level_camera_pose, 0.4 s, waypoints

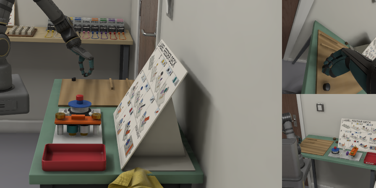R -205 502 1890, 0 100 0, 87 0 -49, 10, tips 13 27 104, 20 48 105, 5 51 105. Base. Camera 541, 1 29 96, 100 -5 0
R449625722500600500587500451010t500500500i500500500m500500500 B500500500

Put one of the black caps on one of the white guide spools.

R451615705500600500587500450000t501508498i499497499m500496499
